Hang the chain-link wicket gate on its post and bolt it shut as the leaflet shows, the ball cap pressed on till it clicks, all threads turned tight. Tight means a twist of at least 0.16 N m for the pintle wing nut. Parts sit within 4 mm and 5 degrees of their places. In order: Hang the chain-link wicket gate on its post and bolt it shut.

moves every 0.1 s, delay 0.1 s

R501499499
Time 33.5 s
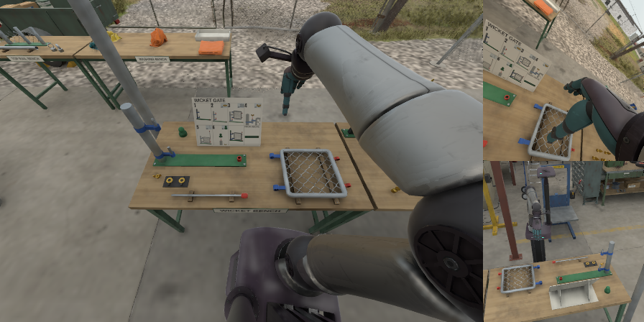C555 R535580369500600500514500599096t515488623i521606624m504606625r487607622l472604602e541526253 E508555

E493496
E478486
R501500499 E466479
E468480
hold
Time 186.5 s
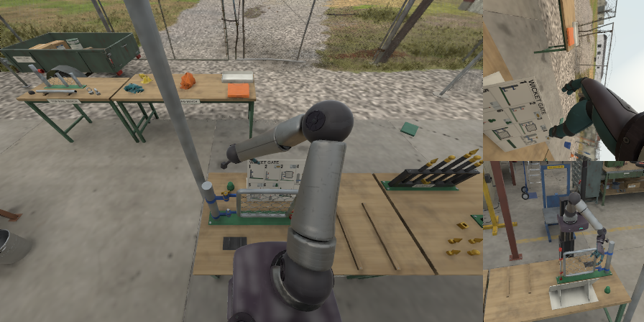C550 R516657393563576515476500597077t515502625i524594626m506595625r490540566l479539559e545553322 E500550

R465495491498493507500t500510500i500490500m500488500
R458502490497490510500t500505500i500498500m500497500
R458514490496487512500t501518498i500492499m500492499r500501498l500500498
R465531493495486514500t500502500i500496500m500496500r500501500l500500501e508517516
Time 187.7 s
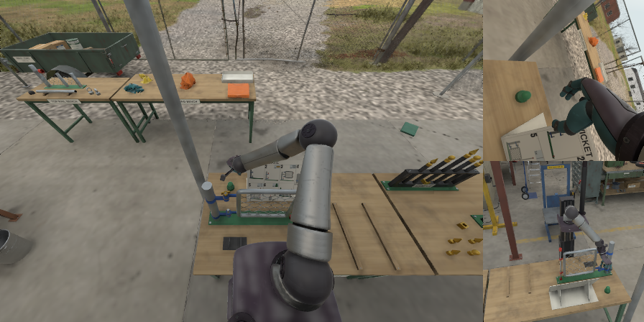C550 R490696394520597515437501578054t515513624i524581625m506582625r490541566l479539560e554580340 E500550

R486568514490485512500e494558521
R485568515490486511500e479554519
R484566515491487510500
R484560514493490508500
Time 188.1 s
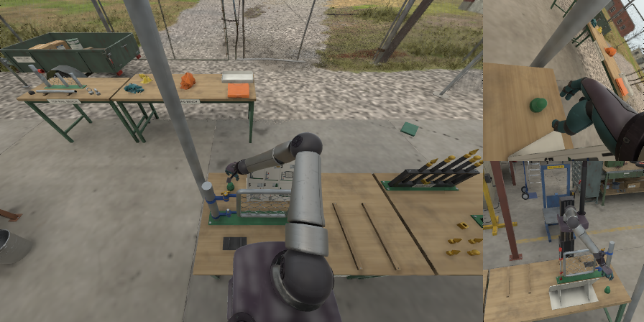C550 R484718399506600505425501566054t515513624i524581625m506582625r490541566l479539560e549597346 E500550

R485552512495492506500
R489539509497495504500
R493527506498496502500
R497514503
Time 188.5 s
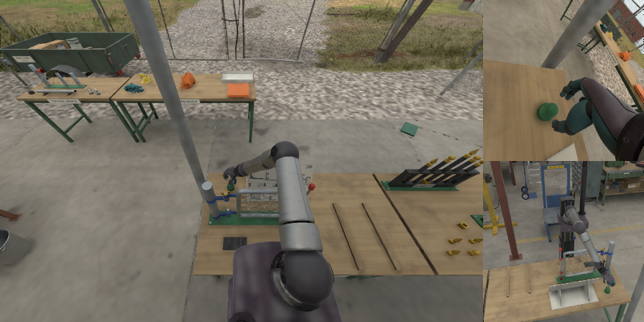C550 R480732402500600500421500561054t515513624i524581625m506582625r490541566l479539560e537608348 E500550

R499506501
hold
hold
R501499499
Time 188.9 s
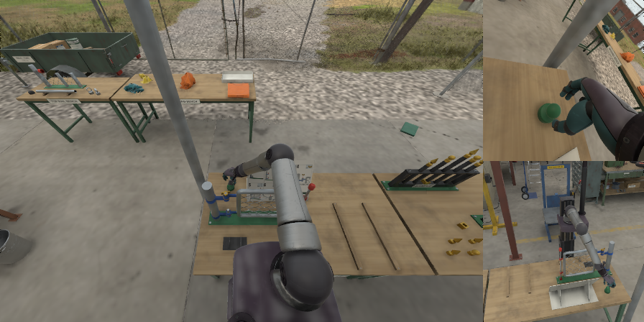C550 R479734402500600500420500560054t515513624i524581625m506582625r490541566l479539560e534610348 E500550

hold
R501500499
R501502499
R501506500500500501500
R501510500
R501515500
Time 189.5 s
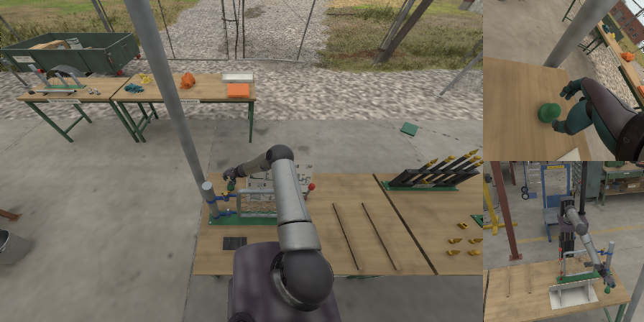C550 R479736403500600500420500560054t515513624i524581625m506582625r490541566l479539560e535611348 E500550

R501519500
R500521500501501500500
R501522499
R501520499
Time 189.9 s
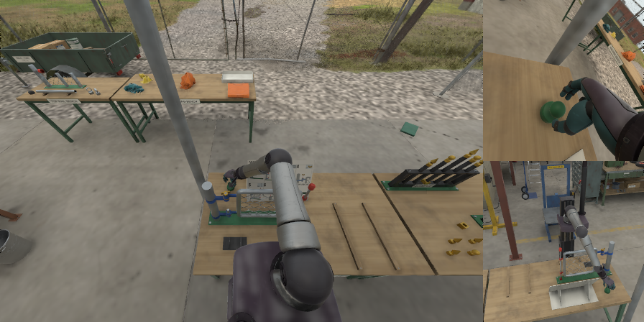C550 R479742403500600500420500560054t515513624i524581625m506582625r490541566l479539560e535618348 E500550

R501517499
R501514499
R500509499
R501506499
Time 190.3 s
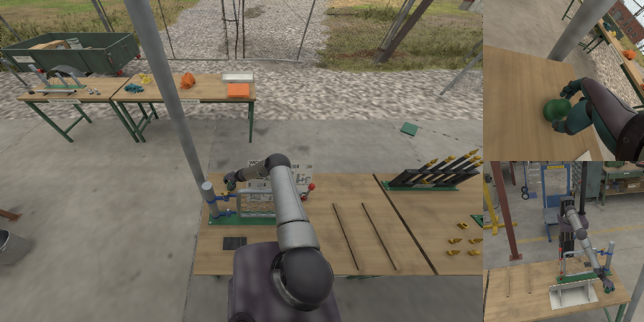C550 R479747403500600500420500561054t515513624i524581625m506582625r490541566l479539560e534623348 E500550

R501502499
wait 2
Rt500501500i500499500m500499500
Rt500505500i500495500m500495500
hold
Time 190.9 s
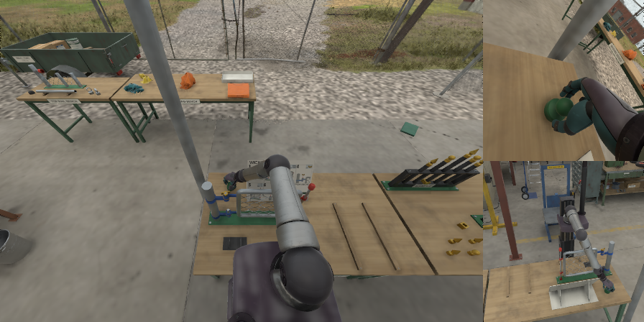C550 R479748403500600500420500561053t515513624i524580625m506581625r490541566l479539560e534624348 E500550

Rt500505500i500495500m500495500
Rt500504500i500495500m500496500
Rt500504500i500495500m500496500
Rt500504500i500495500m500496500
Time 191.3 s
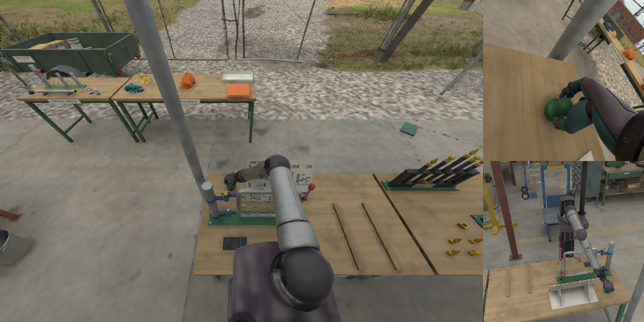C550 R479748403500600500420500561040t515519624i524573625m506575625r490541566l479539560e534624348 E500550

Rt500504500i500495500m500496500
Rt500504500i500495500m500496500
Rt500504500i500495500m500496500
Rt500505500i500495500m500496500
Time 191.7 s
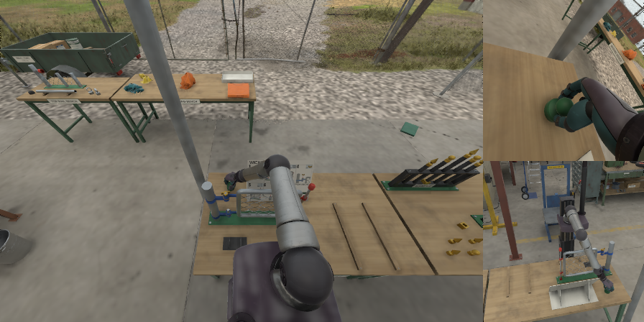C550 R479748403500600500420500561030t515524625i524567626m506570625r490541566l479539560e534624348 E500550

Rt500505500i500494500m501495500
Rt500500499i500494500
Ri500492500m500495500
Rt500501500i500491499m500494500
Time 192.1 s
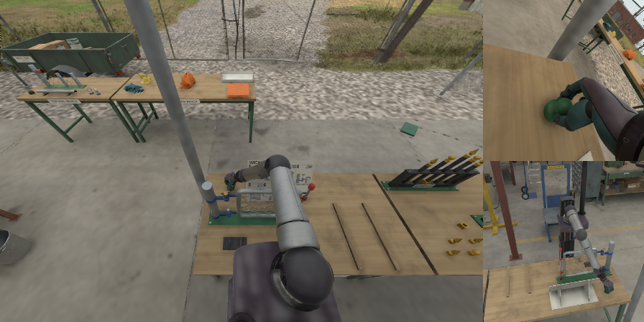C550 R479748403499600501420499561026t515523624i524563627m507566626r490541566l479539560e535624348 E500550

Rt500501500i499490499m500494500
Rt500501500i499490499m500494500
Ri499495498m500493499
Ri499497498m500493499
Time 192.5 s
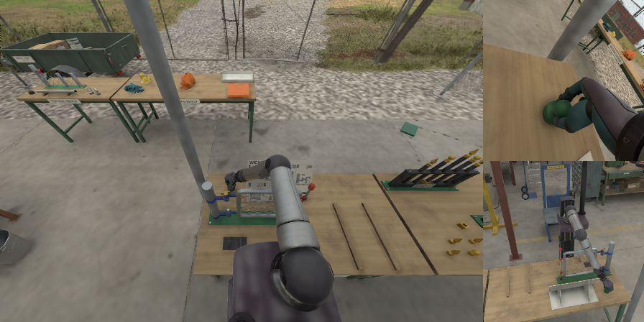C550 R479748403499600501421499561026t514518625i525557627m507561626r490541566l479539560e535624348 E500550

Rm500493499
hold
Rm499492499
hold
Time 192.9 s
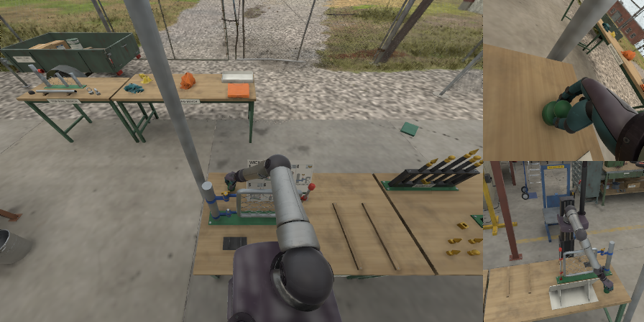C550 R479747404499600501420499561026t515518625i524557626m507560627r490541566l479539560e535624348 E500550

Rm499491498
Rt501510499i499496499m500494497
Rt501518497i499493498m499491496r500500498l500500498
Rt502525494i498490496m499487493r500500497l501500497
R502498497t502526494i498489496m499486493r500500497
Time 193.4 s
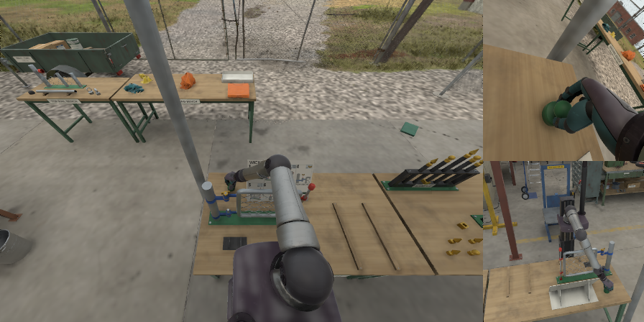C550 R479747404499600501420499561024t514519625i524557626m506560627r490541565l478539559e535624348 E500550

R503492497t502523495m499485493r500500497l501501497
R503479496499502500500i497488495r500500497
R503463497499504500500m499488495r500500497l500500498
R503447496500506500500r500500497l500500498
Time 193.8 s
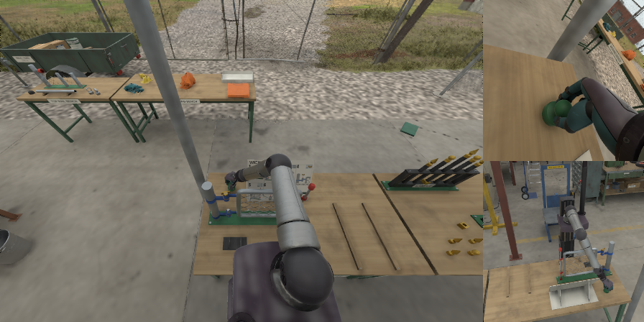C550 R480744403499600501421499561021t514521624i524557626m506557626r490541561l479540555e537619348 E500550

R504435495500508500500
R502428493500511500500r500501497l500501498
R502424491500514500500
R501424489499517500500e515437486
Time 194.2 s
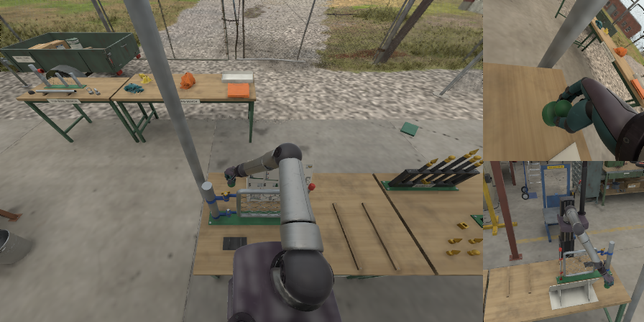C550 R480725402499600501427499569021t514521625i524557626m506557626r490541558l479540553e544601347 E500550

R500424487499519500500r500501499l500501499e512439483
R499425484499520500500e507439480
R497425482500520500500
R495426479500520500500i497487495r499501499l500500499
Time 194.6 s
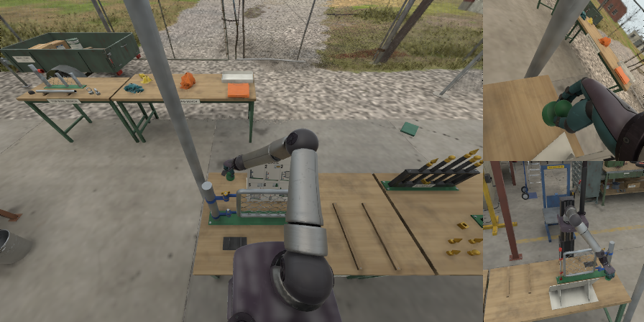C550 R480701398499600500443499582021t514521625i524557626m506557626r490542557l478542552e548582341 E500550

R493427477500520500500
R491429473499520500500e488443466
R490430470499520500500
R488432467499521500500
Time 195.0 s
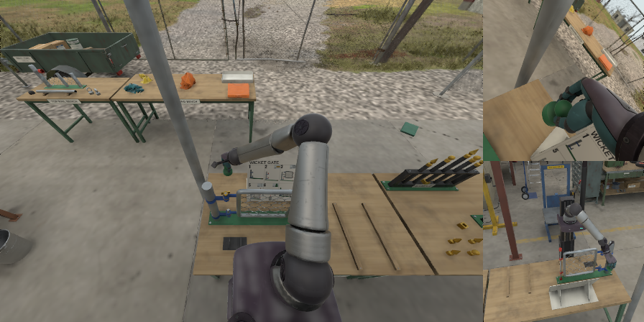C550 R477678392499600501462499593022t514521625i524557626m506557626r490543556l478541551e545563331 E500550

R486434464500521500500
R483437460500521500500
R481440456500520500500
R479445452499520500500
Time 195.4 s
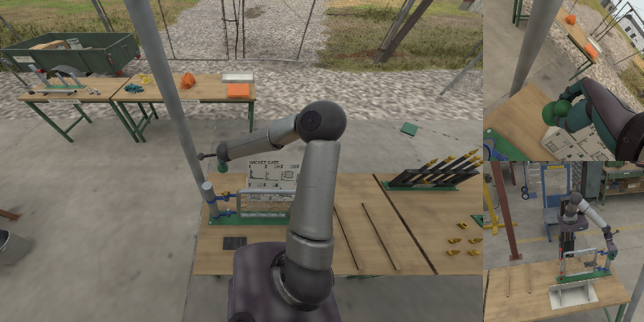C550 R473660383499600501482499598022t514521625i524557626m506557626r490543556l478541551e541552321 E500550

R477451447499520500500
R475461443499519500500
R475472440499517500500m500490496
R478486442499513500500
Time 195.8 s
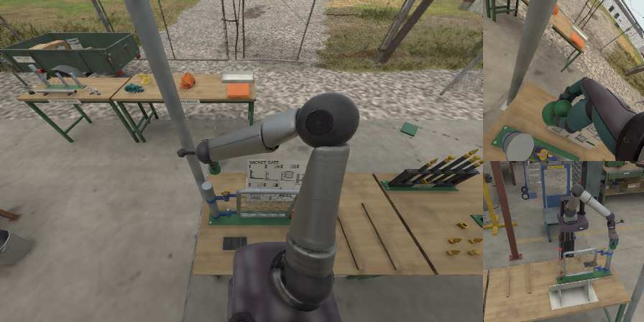C550 R466644367499600501504499600022t514521625i524557626m506557626r490543556l478541551e536542309 E500550

R483498449499509500500
R490508461
R496513474
R500511485500501500500
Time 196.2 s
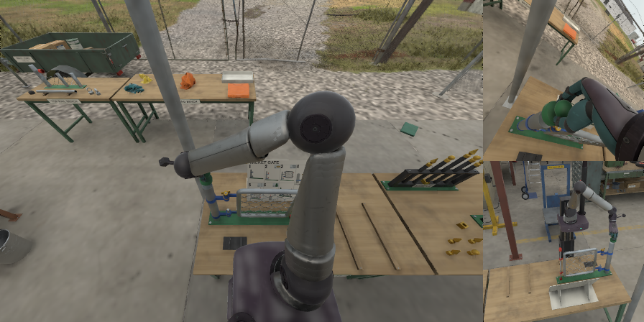C550 R460641351499600500516500599022t515521625i524557626m507558626r490543556l478541551e530539305 E500550

R501507492
R501502496500500500500
hold
hold
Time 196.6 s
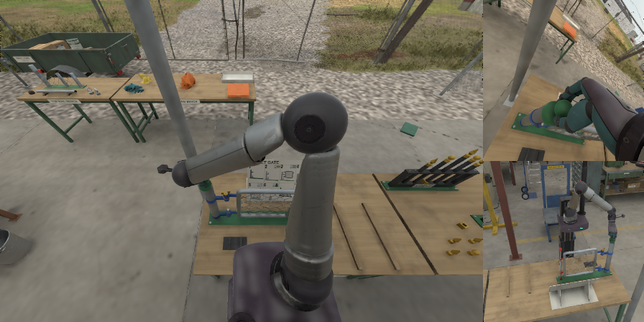C550 R460645347499600500517500599022t515521625i524557626m507558626r490543556l478541551e528540305 E500550

hold
R501499500500500499500
R501499501501500498500
R501500502502500496500
R501500504503500495500
